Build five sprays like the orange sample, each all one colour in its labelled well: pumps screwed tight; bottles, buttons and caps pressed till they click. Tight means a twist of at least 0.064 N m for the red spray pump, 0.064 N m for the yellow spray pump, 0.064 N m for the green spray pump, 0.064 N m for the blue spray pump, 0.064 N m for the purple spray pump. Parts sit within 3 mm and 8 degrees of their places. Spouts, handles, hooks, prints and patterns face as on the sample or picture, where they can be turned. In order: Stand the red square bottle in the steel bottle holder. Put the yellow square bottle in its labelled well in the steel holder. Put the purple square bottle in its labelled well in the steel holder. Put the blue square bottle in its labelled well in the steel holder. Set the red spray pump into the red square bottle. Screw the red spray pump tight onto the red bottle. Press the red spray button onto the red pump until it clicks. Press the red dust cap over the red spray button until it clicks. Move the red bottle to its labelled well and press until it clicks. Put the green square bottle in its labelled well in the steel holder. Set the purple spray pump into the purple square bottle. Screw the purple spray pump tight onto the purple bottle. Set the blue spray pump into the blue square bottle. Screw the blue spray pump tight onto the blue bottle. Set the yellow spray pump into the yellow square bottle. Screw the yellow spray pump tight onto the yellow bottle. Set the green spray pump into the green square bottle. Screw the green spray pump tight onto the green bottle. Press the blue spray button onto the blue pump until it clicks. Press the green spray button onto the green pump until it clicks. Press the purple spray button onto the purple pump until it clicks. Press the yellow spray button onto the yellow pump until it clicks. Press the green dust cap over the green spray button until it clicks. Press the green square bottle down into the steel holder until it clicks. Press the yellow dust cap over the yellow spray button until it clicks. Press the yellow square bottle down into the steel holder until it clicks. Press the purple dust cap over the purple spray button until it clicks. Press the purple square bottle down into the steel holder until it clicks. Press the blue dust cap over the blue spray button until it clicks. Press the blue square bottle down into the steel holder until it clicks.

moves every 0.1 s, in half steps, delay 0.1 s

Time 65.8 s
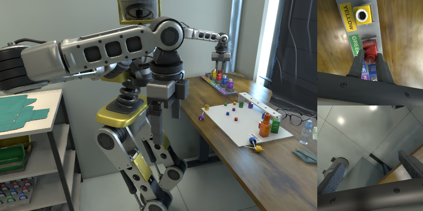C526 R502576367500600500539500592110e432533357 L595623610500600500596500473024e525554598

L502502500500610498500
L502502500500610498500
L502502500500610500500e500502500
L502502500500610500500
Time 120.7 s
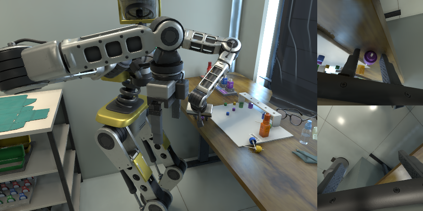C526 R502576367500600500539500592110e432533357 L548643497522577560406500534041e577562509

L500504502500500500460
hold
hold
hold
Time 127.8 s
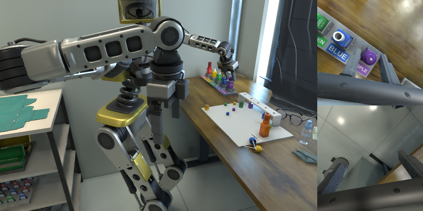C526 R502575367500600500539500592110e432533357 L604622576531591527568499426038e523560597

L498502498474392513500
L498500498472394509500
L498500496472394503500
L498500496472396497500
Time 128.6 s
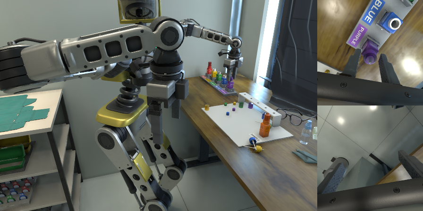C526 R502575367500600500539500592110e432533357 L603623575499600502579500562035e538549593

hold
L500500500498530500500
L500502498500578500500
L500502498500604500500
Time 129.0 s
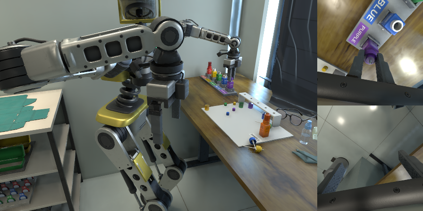C526 R502576367500600500539500592110e432533357 L603623575500600500583500556024e536550594

L500502500500610500500
L500502500500610500500
L500502500500610500500
L500502500500610500500
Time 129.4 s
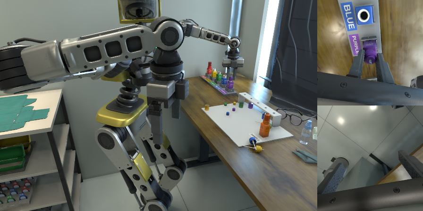C526 R502576367500600500539500592110e432533357 L603623575501600500597499477024e536550594

L500502500500610500500
L500502500500610500500
L500502500500610500500
L500502500500610500500
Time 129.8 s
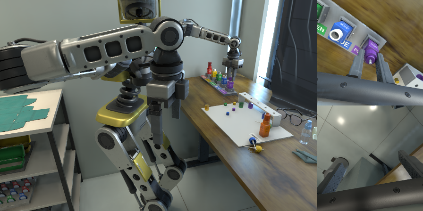C526 R502576367500600500539500592110e432533357 L603623575501600500549500413024e536549594

L500502500500610500500
L502502500500610500500
L502502500500608500500
L502502500500608500500
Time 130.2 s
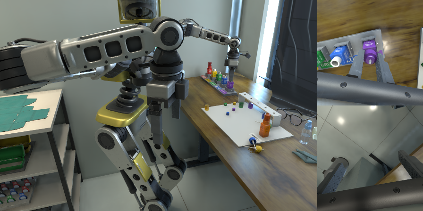C526 R502576367500600500539500592110e432533357 L603623575500600500470500405024e536549594

L500502500500610498500
L500502500500610498500
L502502500500610500500
L502502500500610500500
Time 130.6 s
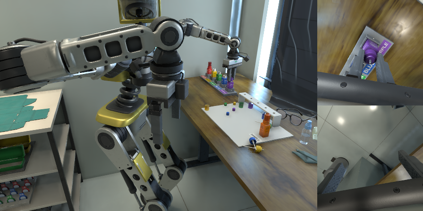C526 R502576367500600500539500592110e432533357 L603623575500600500410500457024e536549594

L502502500500610498500
L502502500500610498500
L502502500500610500500
L502502500500610500500
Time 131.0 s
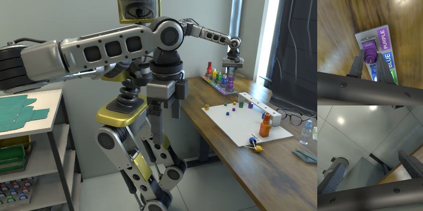C526 R502576367500600500539500592110e432533357 L603623575500600500407500537024e537549594

L502502500500610498500
L500502500500610498500
L500502500500608500500e498506502
Re500500500 L500502500500578500500
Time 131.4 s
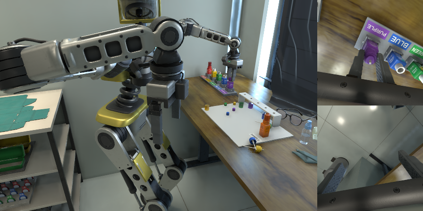C526 R502576367500600500539500592110e432533357 L603623575500600500464500593024e537548594

L500502500498534500500
hold
L500502498500500500500
hold
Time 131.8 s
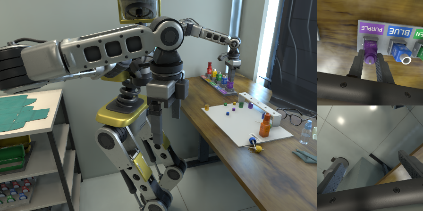C526 R502576367500600500539500592110e432533357 L603623575500600500489500599024e536548594

L500502500500498500510
hold
hold
L500500500498488500500
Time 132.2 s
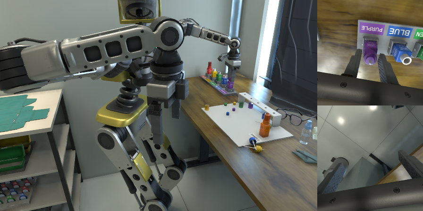C526 R502576367500600500539500592110e432533357 L603624575500600500488500599034e537548594

L500500500500472500500
L500500500500444500500
L500500498500414500500
L500500500500396500500
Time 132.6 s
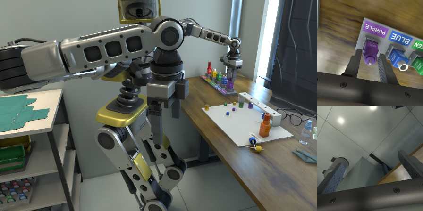C526 R502576367500600500539500592110e432533357 L603624575500600500466500594034e537548594

L500498500500392500500
L500500500500392500500
L500500500500392500500
L500500500500392500500
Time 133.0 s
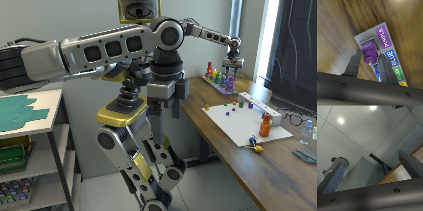C526 R502576367500600500539500592110e432533357 L603624575500600500405500533034e537548594

L500500500500390500500
L500500500500390498500
L500500500500392498500
L500500500500392500500
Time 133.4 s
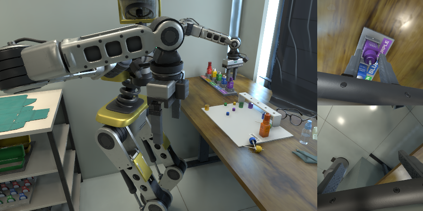C526 R502576367500600500539500592110e432533357 L603624575500600500412501453034e537548594

L500500500498392500500
L500500500500392500500
L500498500500390500500
L500498500500390500500
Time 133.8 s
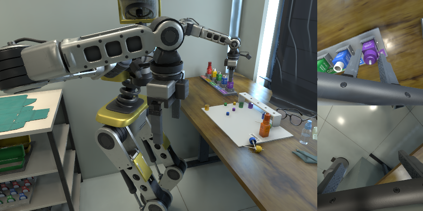C526 R502576367500600500539500592110e432533357 L603623575500600500473500404034e537548594

L500500500500392500500
L500500500500392500500
L500500500500392500500
L500500500500414500500
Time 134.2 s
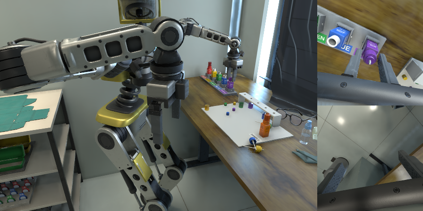C526 R502576367500600500539500592110e432533357 L603623575500600500552500415034e537548594

L500500500500446500500
L500500500500472500500
hold
hold
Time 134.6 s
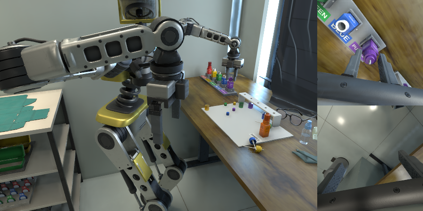C526 R502576367500600500539500592110e432533357 L603623575500600500579500439034e537548594

L500500500500500500486
hold
hold
hold
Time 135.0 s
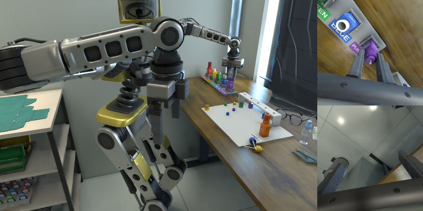C526 R502576367500600500539500592110e432533357 L603623575500600500579500439024e537548594

L500500500500502500500
L500502500500532500500
L500502500500574500500
L500502500500598500500
L500502500500604500500
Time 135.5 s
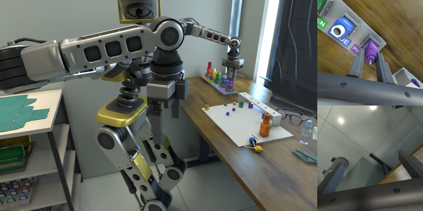C526 R502576367500600500539500592110e432533357 L603623575500600500560500420024e537548594

L500502500500604500500
L500502500500604500500
L500502500500606500500
L500502500500606500500
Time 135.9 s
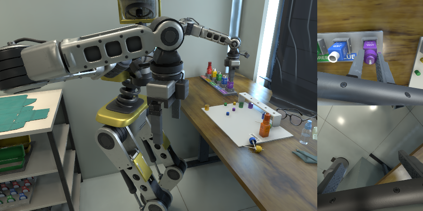C526 R502576367500600500539500592110e432533357 L603623575500600500487500401024e537548594

L502502500500604500500
L502502500500604500500
L502502500500606498500
L500502500500606498500e498502500
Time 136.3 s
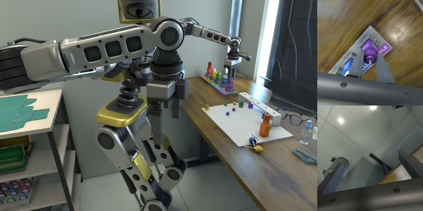C526 R502576367500600500539500592110e432533357 L603624575499600500421500439024e537548593

L500502500500604498500
L502502500500604500500
L502502500500606500500
L502502500500606500500
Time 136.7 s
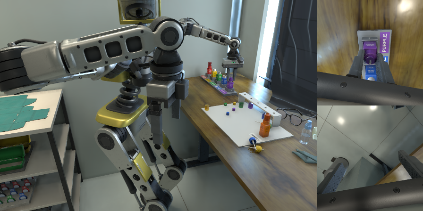C526 R502576367500600500539500592110e432534357 L603624575500600500401500514024e537548594

L502502500500604498500
L502502500500604498500
L502502500500606500500
L502502500500604500500
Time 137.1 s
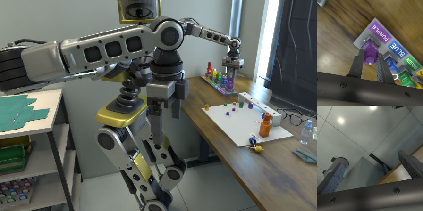C526 R502576367500600500539500592110e432534357 L603624575500600500440500580024e537548594

L500502500500574500500
hold
L500502500498506500500
hold
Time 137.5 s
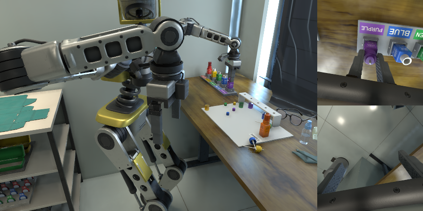C526 R502576367500600500539500592110e432534357 L603624575500600501488499599024e537548594

hold
L500502500500500500510
hold
hold
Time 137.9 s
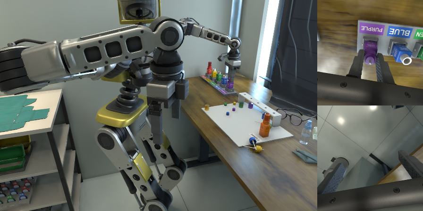C526 R502576367500600500539500592110e432534357 L603624575500600500489500599033e537548594

hold
hold
L500500500500488500500
L500500500500472500500
L500500500500444500500
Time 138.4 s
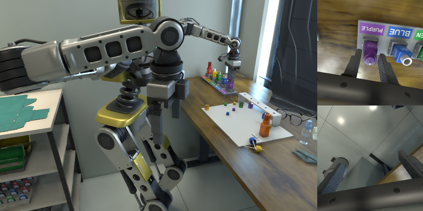C526 R502576367500600500539500592110e432534357 L603624575500600500485500599034e537548594

L500500500500414500500
L500500500500396500500
L500500500500392500500
L500500500500392500500
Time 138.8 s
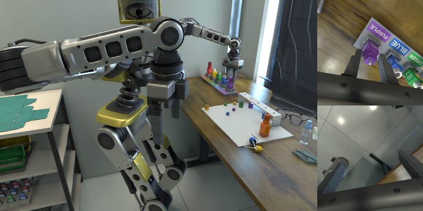C526 R502576367500600500539500592110e432534357 L603624575500600500434500575034e537548594

L500500500500392500500
L500500500500390500500
L500500500500390500500
L500500500500392500500
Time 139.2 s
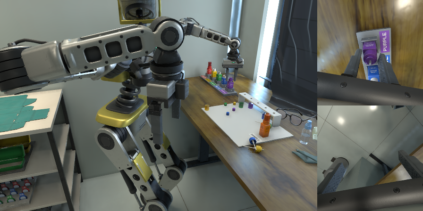C526 R502576367500600500539500592110e432534357 L603624575500600500400500503034e537547594

L500500500500392500500
L500500500500392500500
L500498500500392500500
L500498500500390500500
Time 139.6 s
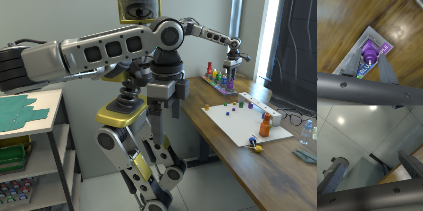C526 R502576367500600500539500592110e432534357 L603624575500600500429500429034e537547594

L500500500500390500500
L500500500500392500500
L500500500500392500500
L500500500500392500500
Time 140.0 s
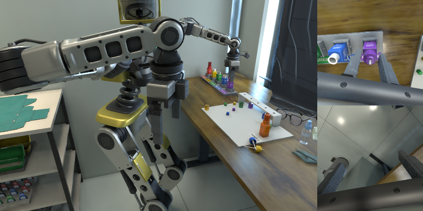C526 R502576367500600500539500592110e432534357 L603624575500600500503500400034e537547594

L500500500500392500500
L500500500500414500500
L500500500500446500500
L500500500500472500500
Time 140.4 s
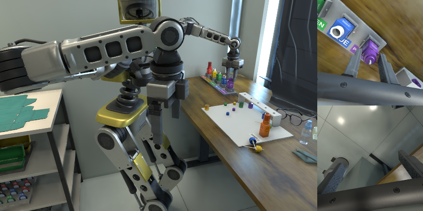C526 R502576367500600500539500592110e432534357 L603624575501600500571499429034e537547594

hold
hold
L500500500500500500486
hold
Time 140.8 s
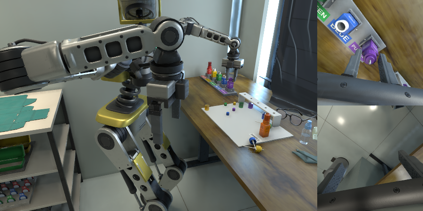C526 R502576367500600500539500592110e432534357 L603624575501600500579499439034e537547594

L500500500500502500500
L500502500500532500500
L500502500500574500500
L500502500500598500500
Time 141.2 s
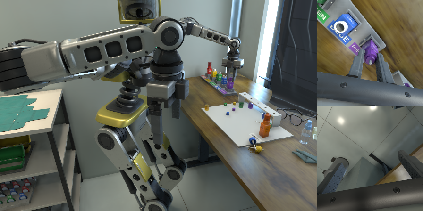C526 R502576367500600500539500592110e432534357 L603624575501600500573499432024e537547594

L500504500502604500500
L500504500502604500500
L500502500500604500500
L500504500500606500500
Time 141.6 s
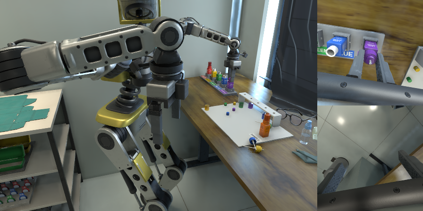C526 R502576367500600500539500592110e432534357 L603624574500600500506500400024e537547594

L500504500500606500500
L502502500500604500500
L502504500500604500500
L502504500500606500500
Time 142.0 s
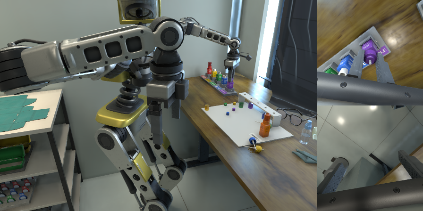C526 R502576367500600500539500592110e432534357 L603624575500600500434500425024e537547593

L500502500500606498500
L502504500500604498500
L502504500500604498500
L502502500500604500500
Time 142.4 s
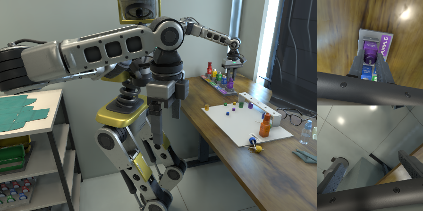C526 R502576367500600500539500592110e432534357 L603624575500600500400500494024e537547593

L502502500500606500500
L502504500500606498500
L502502500500604498500
L502502500500604498500
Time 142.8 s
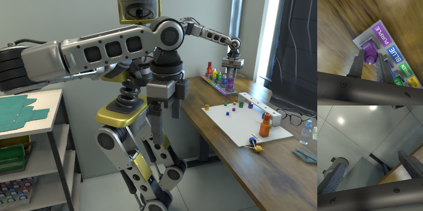C526 R502576367500600500539500592110e432534357 L603624575500600500425500567024e537547593

L502502500500604500500
L500502498500576500500
L500502500500534500500
hold
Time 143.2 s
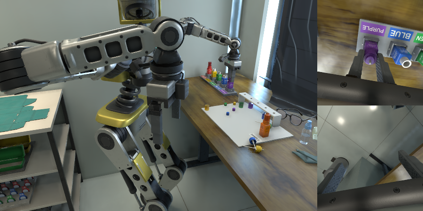C526 R502576367500600500539500592110e432534357 L603624575500600500485500599025e537547593

hold
L500502500500500500513
hold
L500500500
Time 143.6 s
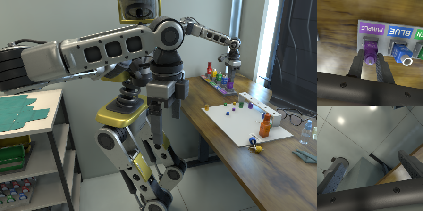C526 R502576367500600500539500592110e432534357 L603625575500600500488500599037e537547593

L500480500
L500456498
L497448472500502500500
L492456436500504500500
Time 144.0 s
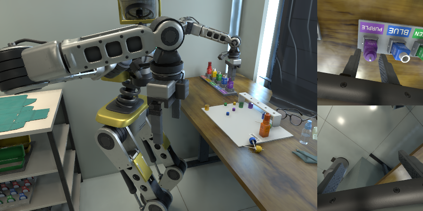C526 R502576367500600500539500592110e432534357 L603620575500600500488500599037e536546594

L489476404500506500500
L488494386500506500500
L486506379500506502500
L486512377500506502500
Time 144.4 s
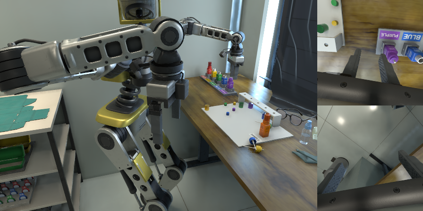C526 R502576367500600500539500592110e432534357 L601614556501600500492500600037e540548592

L486514377500508500500
L486512377500508500500
L488512378498506500500
L488512378498506500500e560540434
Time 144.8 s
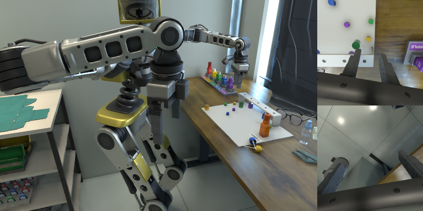C526 R502576367500600500539500592110e432534357 L598617529500600501497499600037e552558584

L486512379500508500500e560536424
L486512379500508500500
L486514379500506500500
L486512377500506500500
